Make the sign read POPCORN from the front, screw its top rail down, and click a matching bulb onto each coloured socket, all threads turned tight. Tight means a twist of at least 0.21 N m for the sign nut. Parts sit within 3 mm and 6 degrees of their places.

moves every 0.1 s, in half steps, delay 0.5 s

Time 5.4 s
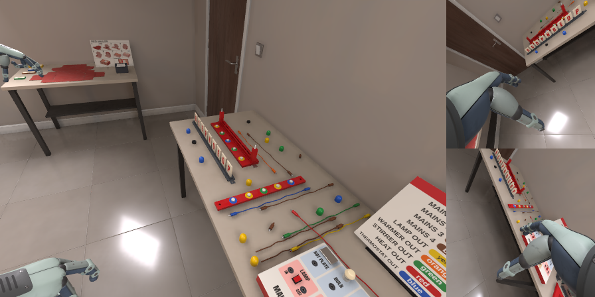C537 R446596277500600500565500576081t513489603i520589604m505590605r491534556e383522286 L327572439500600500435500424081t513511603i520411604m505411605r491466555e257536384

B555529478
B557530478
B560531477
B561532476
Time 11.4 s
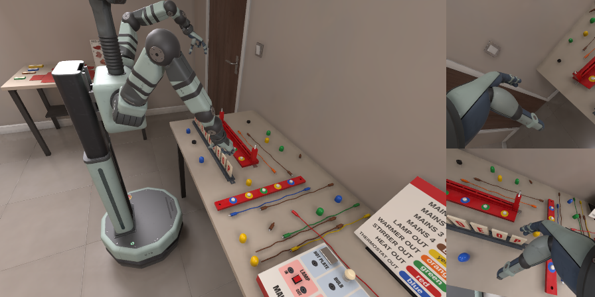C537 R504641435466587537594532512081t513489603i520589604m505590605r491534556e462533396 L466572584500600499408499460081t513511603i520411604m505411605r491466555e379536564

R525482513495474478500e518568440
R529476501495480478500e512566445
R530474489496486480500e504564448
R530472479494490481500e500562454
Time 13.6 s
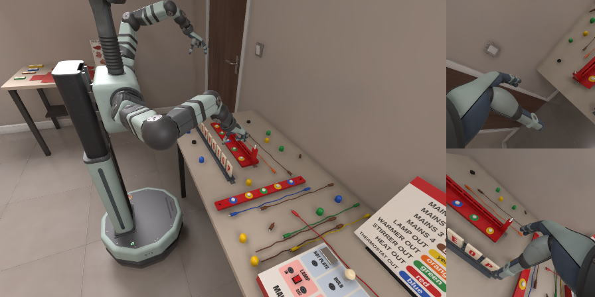C537 R520629434493598516591500541081t513489603i520589604m505590605r491534556e465574359 L467572584500600499408499460081t513511603i520411604m505411605r491466555e379536564

R499518498t500504501i500493501m500496500 L503558466497500499500t500496501i500507501m500504500
R499528498t500507501i500490501m500492500 L505576455497500497500t500493501i500510501m500508500
R499532498t500509501i500489500m500490500 L505582450497500497500t500491501i500511500m500510500
R498538496t500511501i500490500m500489500 L506588448495500498500t500489501i500510500m500511500
R498542494t500511500i500489500m500489500 L507588445495500498500t500489500i500511500m500511500
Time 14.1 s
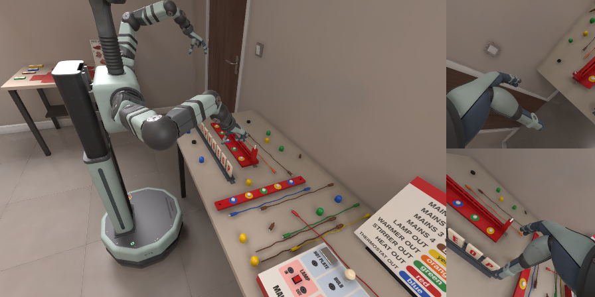C537 R520629434493598516591500541081t513489603i520589604m505590605r491534556e465574359 L467572583500600500408500460081t513511603i520411604m505411605r491466555e379537565

R500542494t500511500i500489500m500489500 L507586443494500496500t500489500i500511500m500511500
R500540494500502500500t500510500i500489500m500489500 L507586443494500496500t500490500i500511500m500511500
R498538496t500511500i500490500m500488500 L507584443494500496500t500489500i500510500m500512500e532524515
R497536499t500511500i500495500m500489500 L507584443494500496500t500489500i500505500m500511500
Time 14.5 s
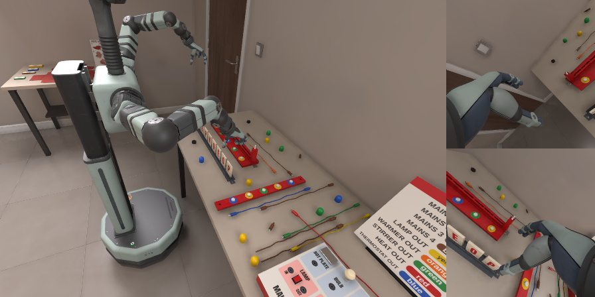C537 R520636433493598516591500541069t513497605i520577605m505581605r491534556e465577359 L468590573501600497408500460069t513503605i520423605m505419605r491466555e378543570

R499532498t500509500i500496500m500495500 L507586443494500496500t500491500i500504500m500505500
R500530500t500503500m500496500 L507586443t500497500m500503500
R498526501t500499500m500499500 L507586445497502497500t500501500
R497520499t500504499i500497499m500496499r500500499 L506588448494502496500t500496499i500503499m500504499
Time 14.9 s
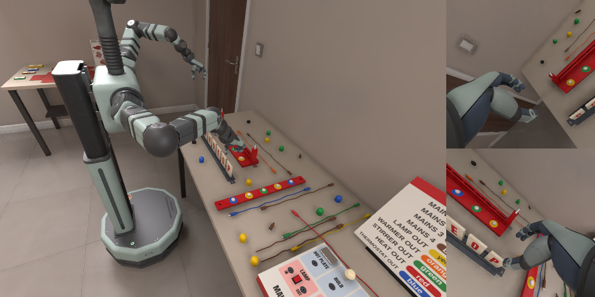C537 R520645432493598516592500540044t513510605i520564606m505568605r491534556e465580358 L470609560503600493409500459044t513490605i520436606m505432605r491466555e383547574

R496510500t500502500i500499500m500499500r501500500 L505590455494500496500t500498500i500501500m500501500
Rr501500500 L502590464495500498500
R498498501i500501500r500500501 L502580478i500499500e550550505
R498498501m500501500 L500560489499500498500
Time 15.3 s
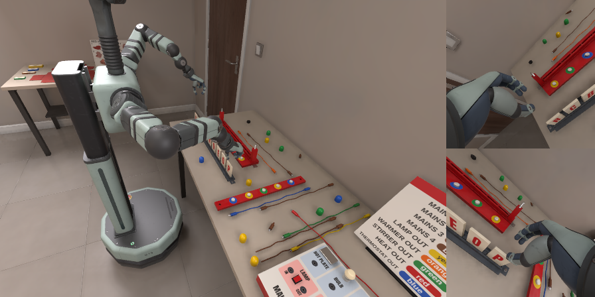C537 R520652432493598516592500540028t513519605i520559606m505559605r491534556e466581359 L472628548505599489409500459028t513481605i520441606m505440605r491466555e394550574

L497532499499500498500
L496510502
hold
hold
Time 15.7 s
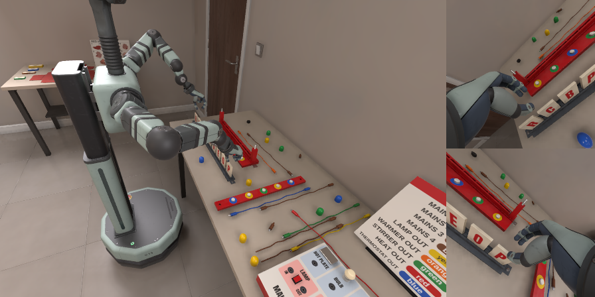C537 R520654432493598516592500540025t513520605i520558605m505558605r492534555e466581359 L473647538506599485409500459025t513480605i520442605m505442605r491466555e408559573

hold
hold
hold
L496496502
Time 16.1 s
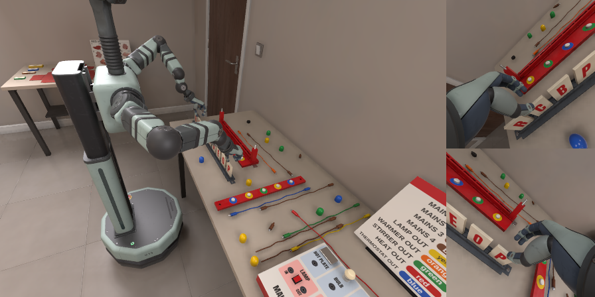C537 R520654432493598516592500540026t513520605i520558605m505559605r492534556e466581359 L473654538507599485409500459026t513480605i520442605m505442605r491466555e409562574

hold
hold
hold
R494504500t500505500i500498500m500497500 L501506497t500495500i500502500m500504500
R491512499t500506500i500496500m500495500 L504516494t500494500i500504500m500505500
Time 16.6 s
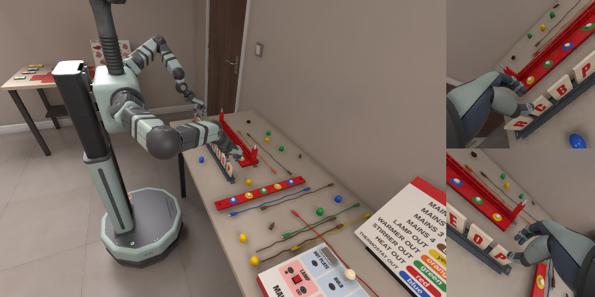C537 R520654432493598516592500540026t513520605i520558605m505559605r492534556e466581359 L473653538507599485409500459026t513480605i520442605m505442605r491466555e409562574

R491524499500498500500t500506500 L504526494497500499500t500494500m500505500
R493532499t500506500i500496500m500495500 L502534495t500494500i500504500m500505500
R496534500499498498500t500505500i500496500m500495500 L498540501t500495500i500504500m500505500
R498532501t500505500i500496500m500495500 L496540502t500495500i500504500m500505500
R498526501t500505500i500496500m500495500 L496530502497500499500t500495500i500504500m500505500
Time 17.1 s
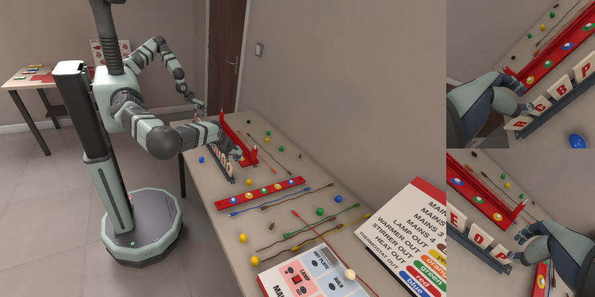C537 R519656432493598516592500540021t513523605i520557605m505556605r492534556e466582359 L473655537507599485409500459021t513477605i520443605m505444605r491466555e411563574

R496516502t500505500i500496500m500495500 L500518500t500494500i500504500m500505500
R496506502t500506500i500496500m500495500 L498510501t500494500i500504501m500505500
Rt500501499i500496500m500500499 L497504499t500499499i500504500m500500499
Ri500495500m500500499 Li500505500m500500499
